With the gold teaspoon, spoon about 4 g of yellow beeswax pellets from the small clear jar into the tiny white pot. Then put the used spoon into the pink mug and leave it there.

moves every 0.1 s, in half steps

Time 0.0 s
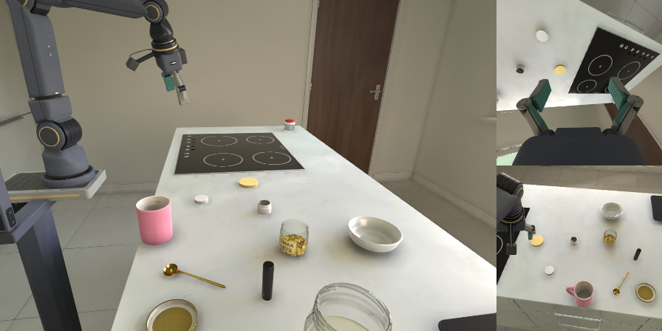C521 R450529463509594534448476582096e370471444

R500500500500500500460
R501502496499496499460
R507506490496492496460
R512512481490484493500
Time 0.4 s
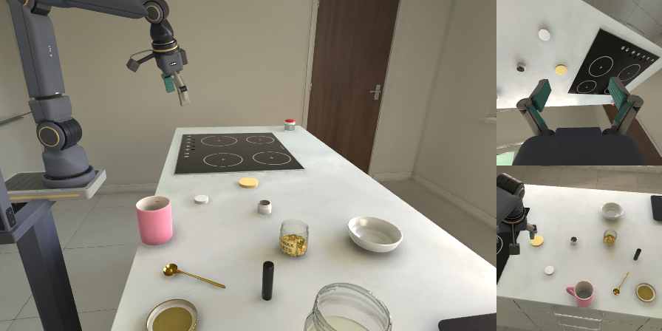C521 R451530461510594532444479580096e371471444

R514516472485478489500
R515518465482474487460
R515520462481472485460
R516522458481472485460
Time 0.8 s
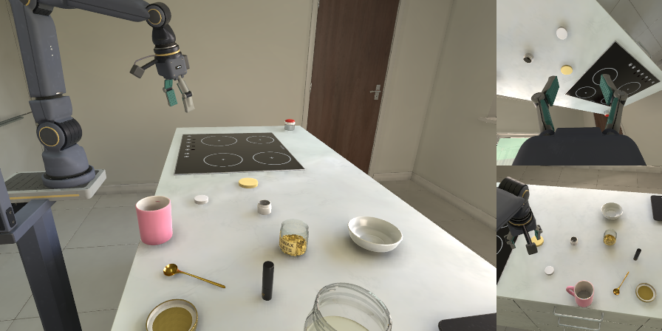C521 R454534454514597521427496568068e372471443

R516522455481472485460
R515522454479470487460
R514524451479470487464
R514524448481472488500
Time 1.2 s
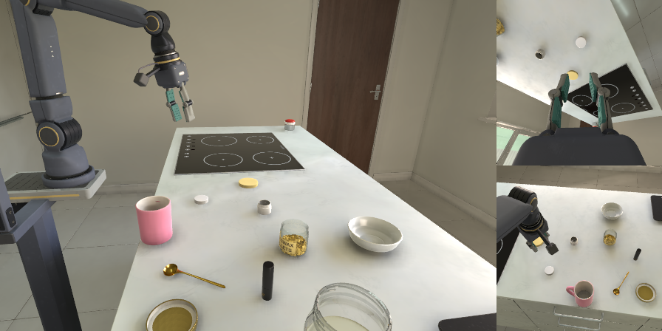C521 R458539443520597510414512550031e373471443

R513524447480472490500
R513526447480470490500
R515526444480470490500
R518526441478470491500
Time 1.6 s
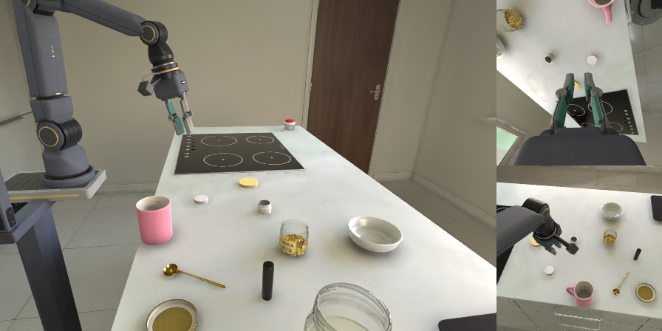C521 R461545431526597501407525526018e375471442

R519528439478470494500
R519530439480470495500
R521532438481468497500
R521532435480468498500
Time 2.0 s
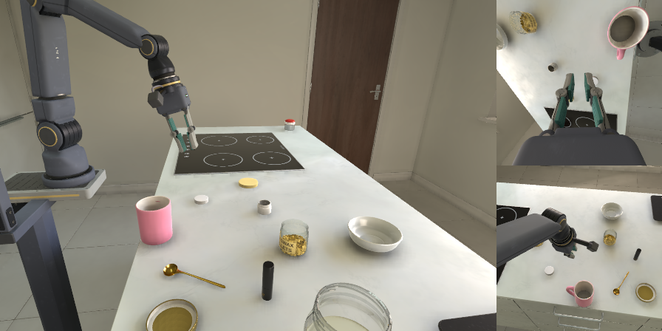C521 R465552417529595493404529499018e380472441

R522532437482468500500
R522534434485466502500
R522536434486466506500
R521536435488466508500
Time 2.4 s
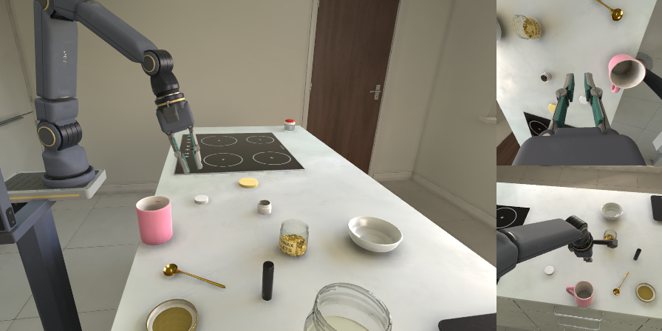C521 R470559402528595489407525472018e391474437

R521536438489466509500
R519536439491466513500
R518538441494466516500
R517538445497466516500
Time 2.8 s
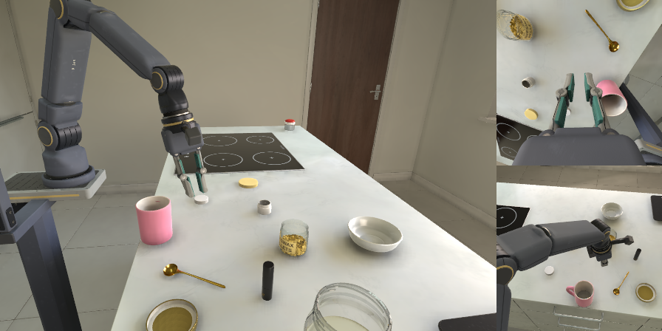C521 R474568389521597491416513448018e403479430

R516538450500468518500
R515536454501468520500
R513536455504468520500
R513534458504470520500
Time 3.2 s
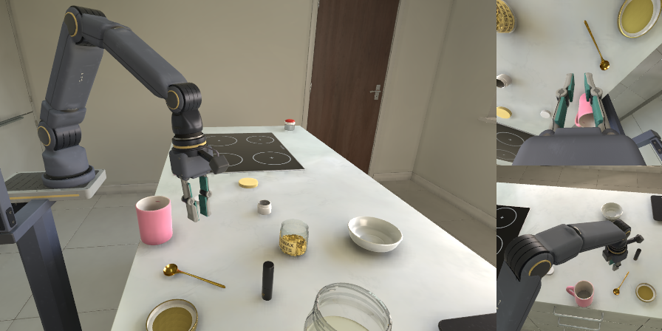C521 R477576379507600497430503429018e415487420

R512534463507472519500
R509534466508472521500
R508534467510472522500
R508532473511472523500
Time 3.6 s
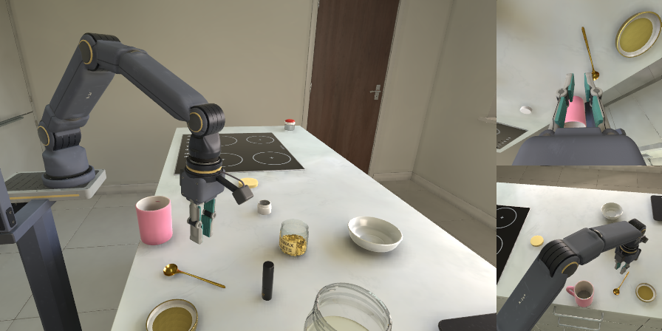C521 R480583371491600504447498415018e425500410

R507532474511474523500
R506532476512476522500
R506530478512476519500
R506522484509482516500
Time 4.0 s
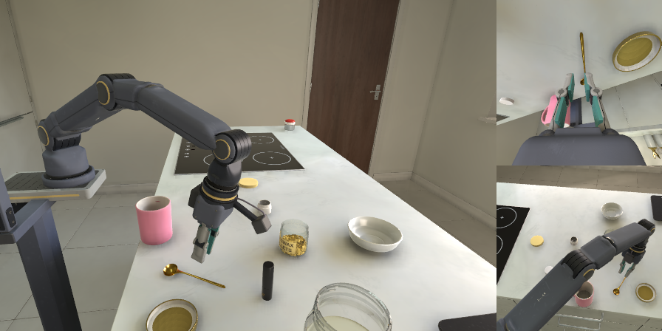C521 R481590366474596510464499407018e434519403

R504516490506488511500
R503510494503492505500
hold
hold
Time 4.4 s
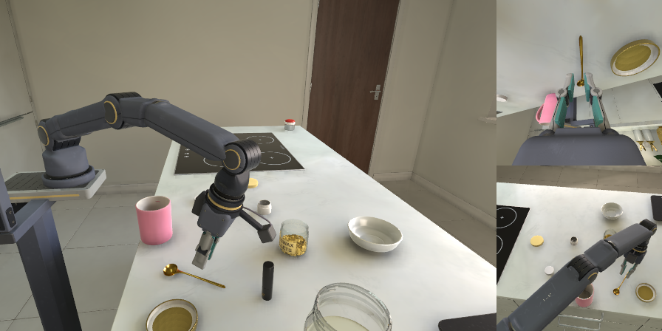C521 R481591365469595510468500405018e437528401

hold
hold
R500518497500502500500
R498538496
R500542497
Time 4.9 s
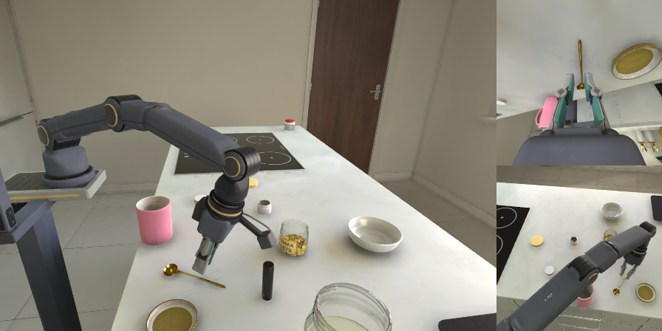C521 R481594365469595511467500405018e437530400

R501536496
R500530497
R500522500
R500512500
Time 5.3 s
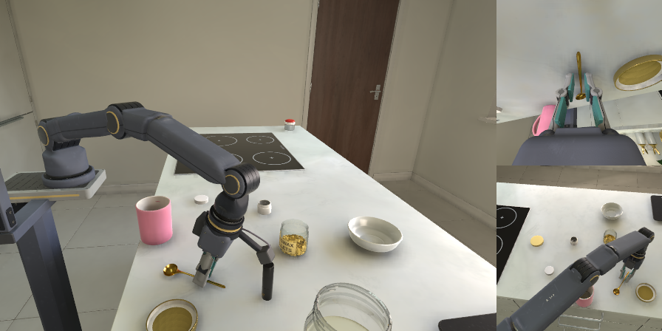C521 R481602364469595511467500405018e438533400

hold
hold
R500502500500500500491
R500502500500500500491
R500502500500500500491
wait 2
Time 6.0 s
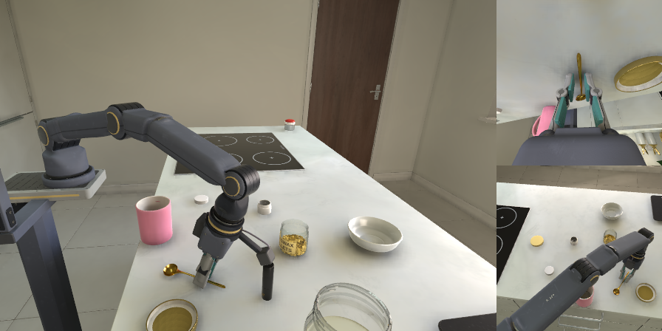C521 R481602364469595511467500405016e438533400

R500502500500500500484
hold
hold
hold
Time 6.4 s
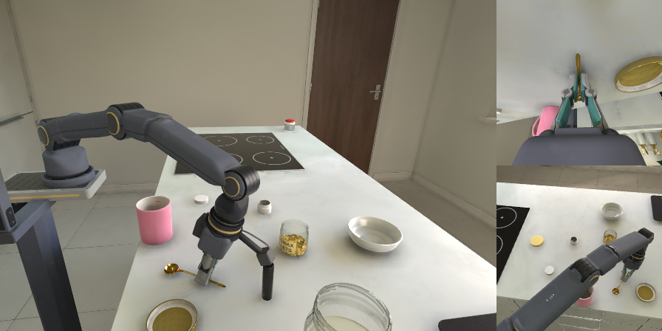C521 R481602364469595511467500405004e438533400

hold
hold
hold
R501480501500502500500
R504462501497504497500
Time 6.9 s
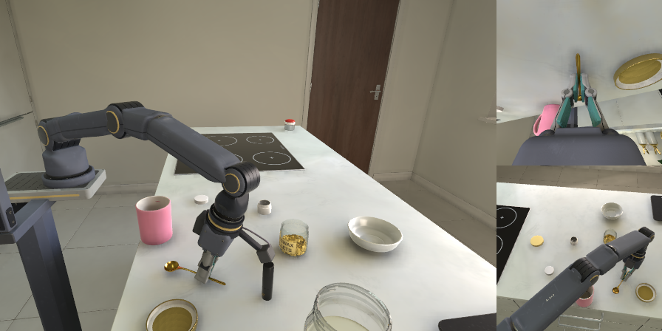C521 R481601365469595511467500406004e438533400

R510452504490510491500
R516452506484518485500
R522454509481522483500
R526458510481524483500
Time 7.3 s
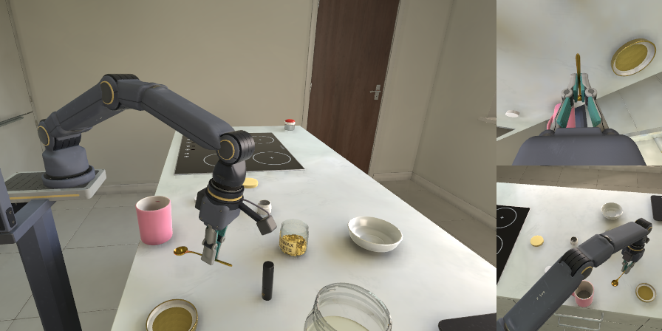C521 R485590366481598502453493412004e435519404

R529460513482524481500
R532460515485526481500
R533462514486528479500
R538464515488528481500
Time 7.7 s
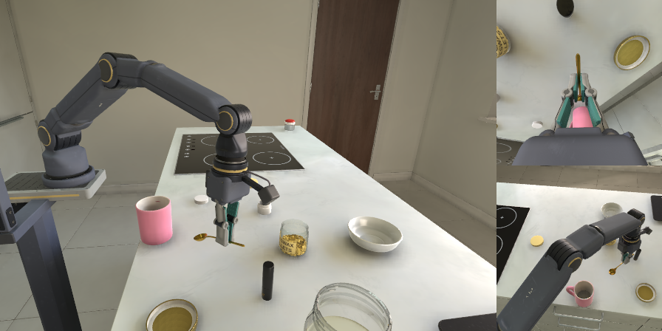C521 R492581369495600493435492424004e433509411

R541464518489528482500
R542466519491530484500
R545470522491532484500
R545472522492532485500
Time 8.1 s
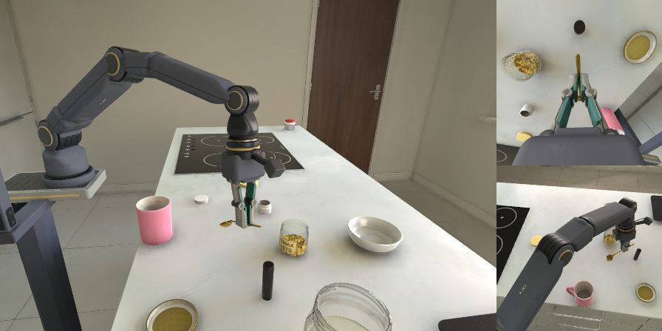C521 R502574374505599485419496442004e434506417

R545474522494532486500
R546478520495534488500
R547482523495534488500
R545484522494534486500
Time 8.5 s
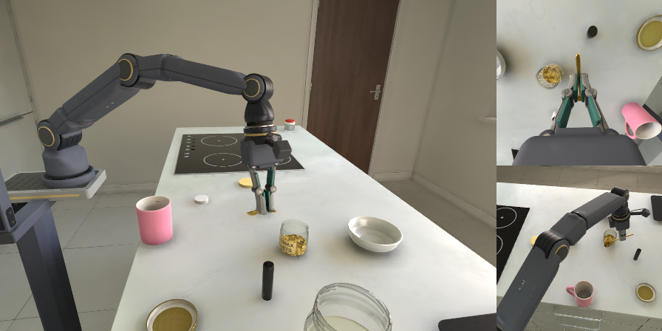C521 R512569378510597479406502465004e438510421

R542490519492534488500
R541492518492534488500
R536494516491532489500
R532498515489532488500
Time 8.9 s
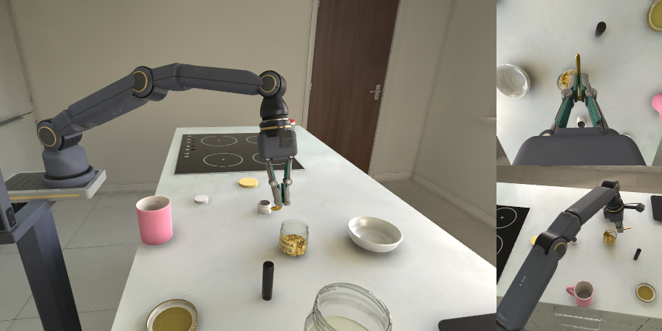C521 R519568382512595471401508486004e443517425

R528502511489530488500
R522504509489526488500
R516502506492520490500
R509502502495512493500
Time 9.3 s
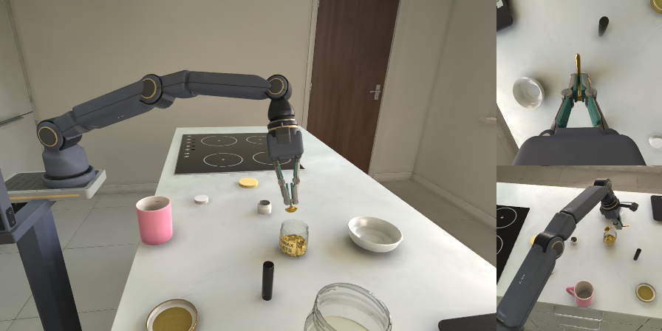C521 R525568384513591462402517506004e446522428

R504500501497506497500
hold
hold
hold
hold
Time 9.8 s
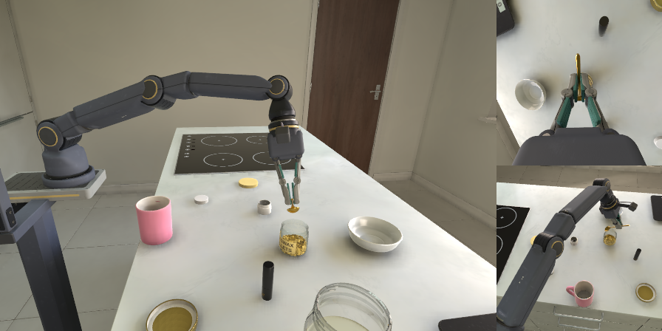C521 R525568384513591460402518508004e446522429

R501502501493498502500
R504504501486496504500
R506508503478492507500
R509510505471490509500
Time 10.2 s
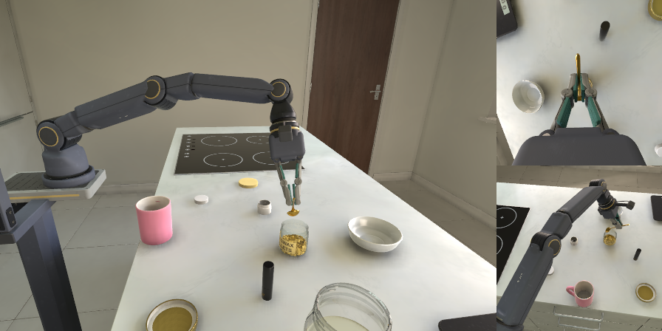C521 R526569384512587452401515503004e447523432

R509510508465490509500
R509512508465490509500
R509514508465490512500
R509516508465490512500
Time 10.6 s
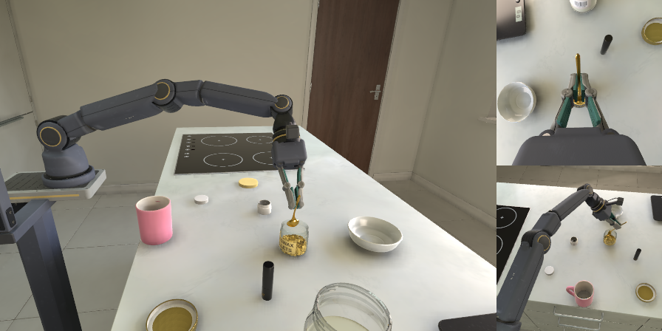C521 R528572386510573432401507492004e449527442

R509516511468492509500
R508516510472492507500
R505524507481494507500
R503532503490496505500
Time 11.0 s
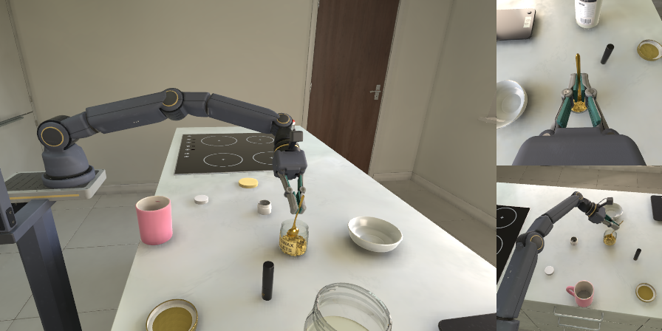C521 R529576388510558419401498486004e451533449

R501534501500498500500
R499532499507500501500
R500522497517500502500
R500514494524502503500
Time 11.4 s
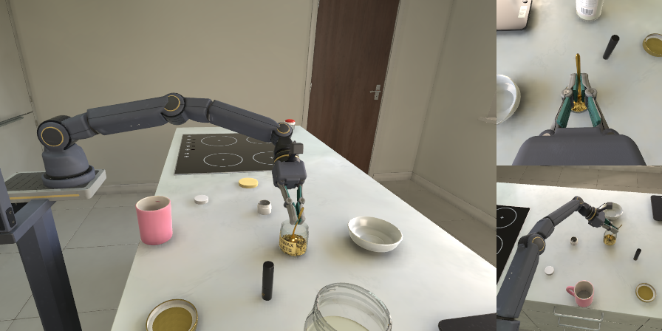C521 R529582387510562422401498485004e451535447

R498510493527504500500
R497510492527504497500
R495508490528506496500
R497504489528508493500
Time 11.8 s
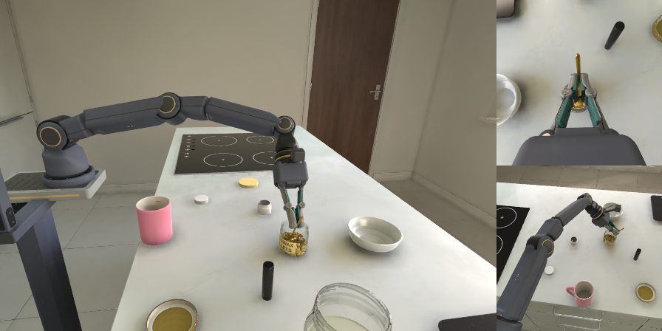C521 R529584386509576436401502488004e451534439

R497502489526510492500
R494502489525510490500
R492502488526512489500
R491500489526514489500
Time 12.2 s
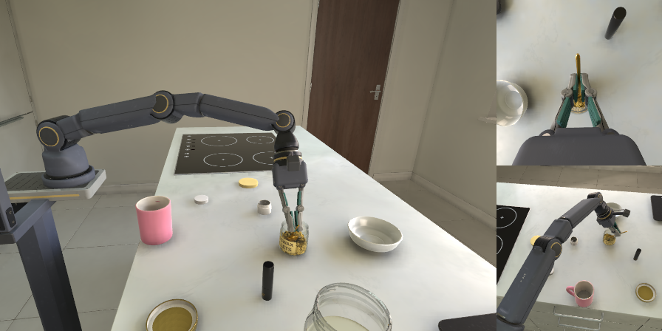C521 R528585383511587451401511498004e450531432

R491500489526516489500
R491500489526518489500
R488500489528520490500
R487500491528520490500
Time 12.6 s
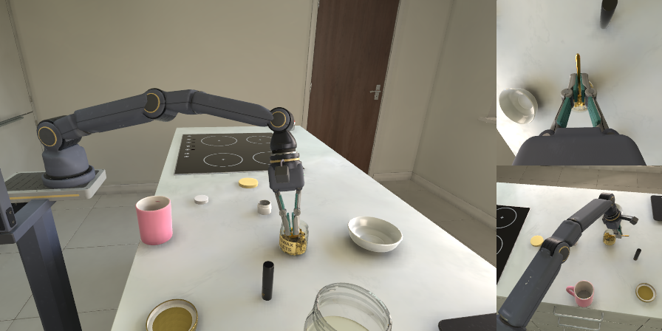C521 R525584381513594468403518514004e448529424

R485498489529522491500
R487498491529524491500
R485498492528524493500
R486494495528524493500
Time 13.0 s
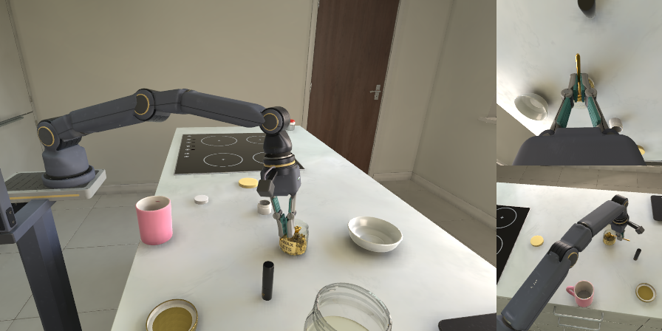C521 R522584379515598487408519535004e445528417

R481488497527524494500
R479484503527522497500
R478484521526512501500
R480486544522498506500
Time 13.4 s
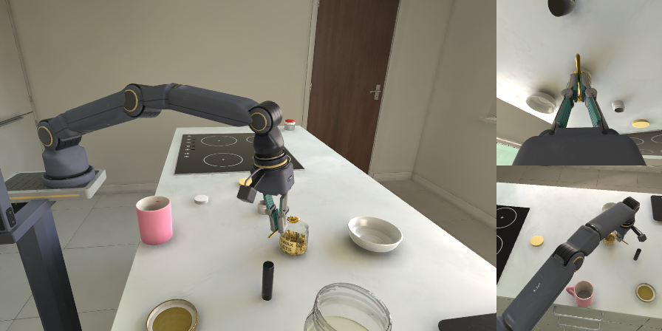C521 R518581380517598504415513551004e442524412

R484492566515482511500
R489498578508470512500
R494506573503466511500
R498510562500464508500
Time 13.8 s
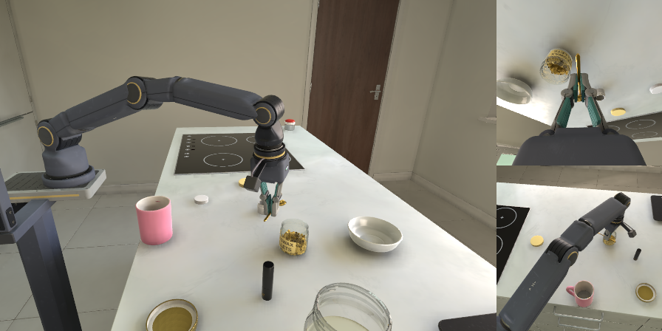C521 R516580396508599514406502535004e443521417

R502512558499464510500
R502512558498464509500
R500512557498464509500
R501510552499468507500
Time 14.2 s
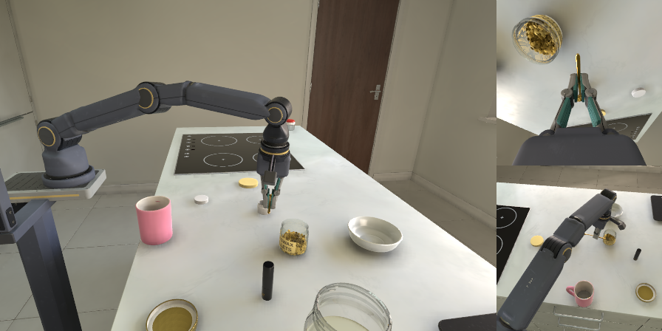C521 R516583407499599513401497511004e446525423

R502508540500478506500
R501506525500486503500
R499502513500492503500
R500500503
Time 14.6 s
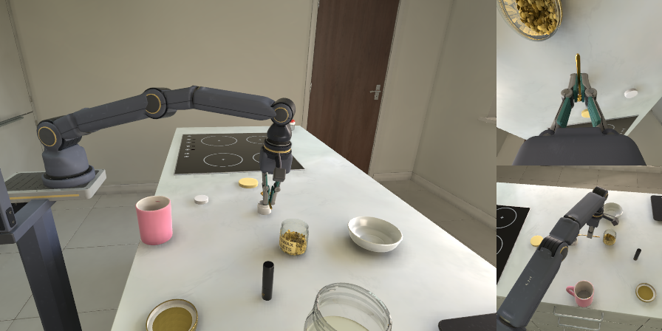C521 R516584415493599512400493495004e448528426

hold
R500500500
hold
hold
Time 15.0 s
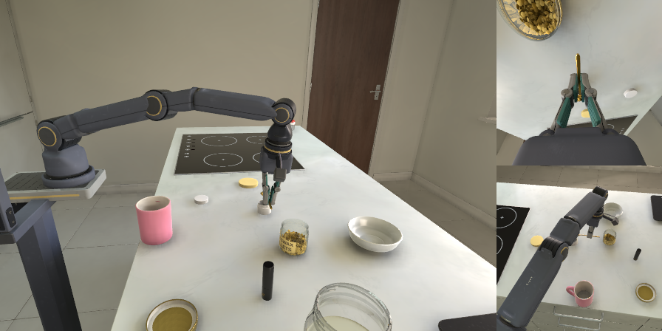C521 R516584415492599512400493495004e448529426

R500500500493500499500
R500502503487500499500
R500506506479500500500
R499506504472500499500
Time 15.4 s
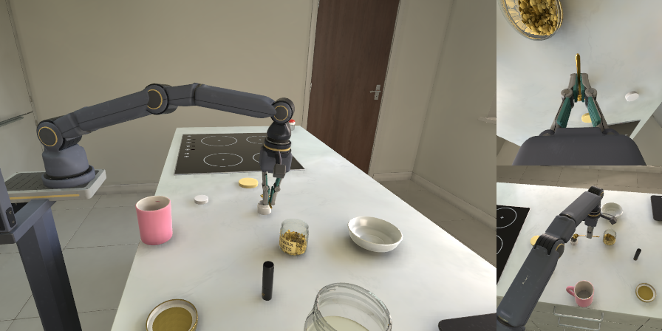C521 R516585415492600502400493496004e448525430

R500502508467500497500
R501496511464500498500
R498488514462500498500
R498482517460500496500
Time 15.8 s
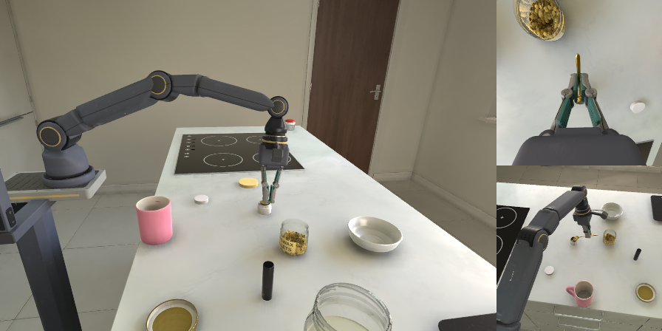C521 R516584417494597476400493498004e446519442

R498482520462500498500
R500484521460500499500
R498486523460500499500
R499488526462500498500
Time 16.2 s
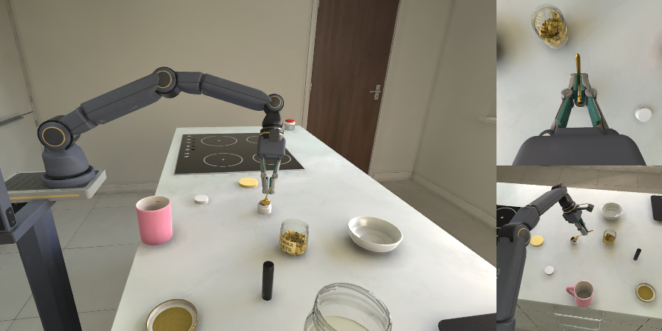C521 R516581422495586449400494500004e445519456

R499490526462500498500
R497492527462500498500
R499492528462500498500
R499492528462500498500
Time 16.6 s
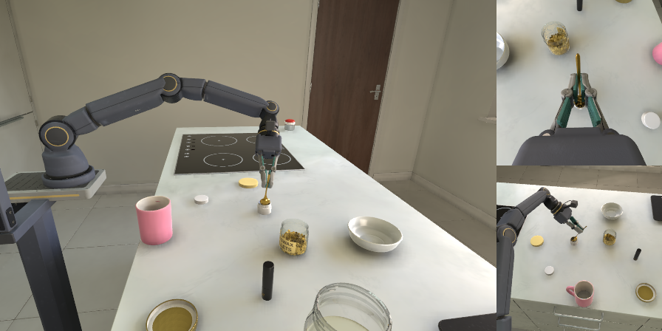C521 R515579427497570429400496501004e444525468

R499494528462500498500
R497496527464500498500
R498498523469500499500
R500500518473500500500
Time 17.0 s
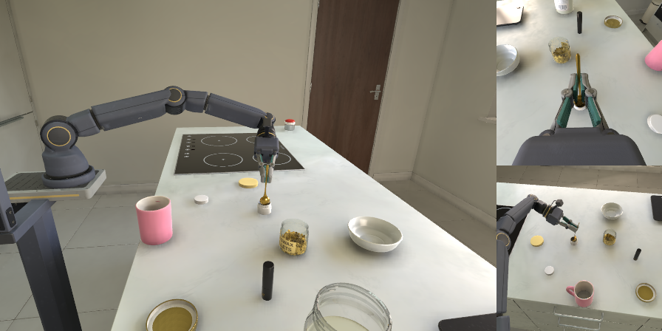C521 R515578433498548412400498502004e444535477

R498502514480500498500
R499500510487500499500
R500500503494500500500
R500498500
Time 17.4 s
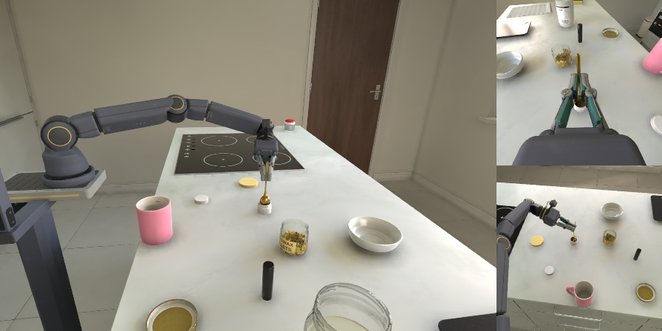C521 R515578436498535406400499502004e444541478

R500482500503500500500
R501462496
R505442483507500501500
R509432466510498501500
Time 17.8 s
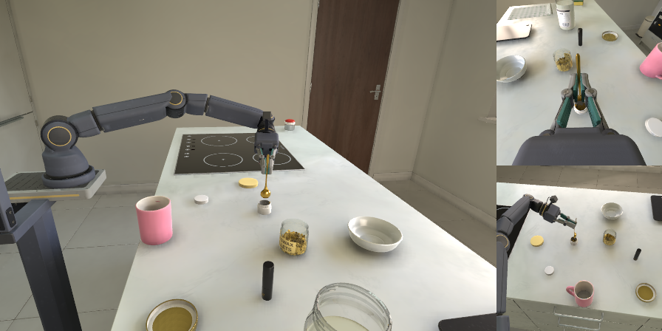C521 R515572435498537407400499502004e444535477

R519448439510494501500
R530474416507492501500
R533490403507490501500
R535496405507490501500
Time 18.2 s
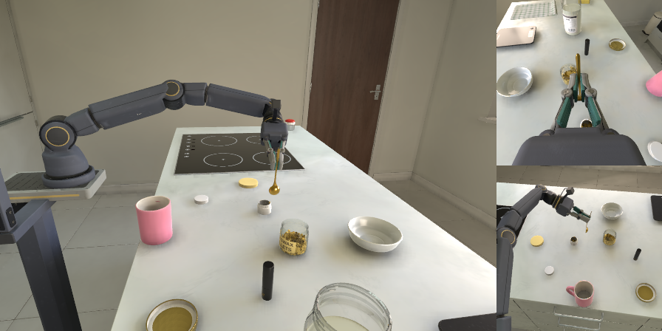C521 R521562418502544410400498497004e446528468

R535500405507490501500
R535500405507488501500
R533500409507488501500
R528504421506492500500
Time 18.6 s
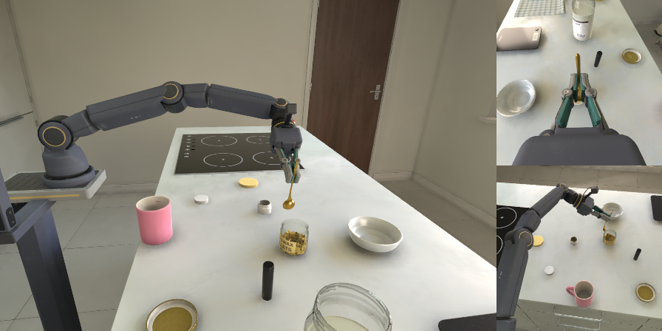C521 R528562397508549413401497489004e449529454

R519514449504494498500
R509522478
R503516494
R500506500
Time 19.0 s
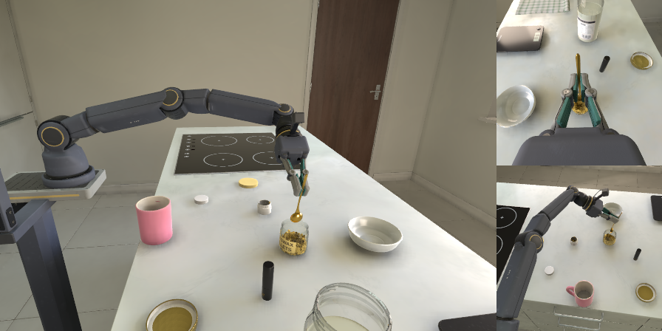C521 R530565390511551415401498486004e451532449

hold
hold
R501522499503500500500
R505542497507500498500
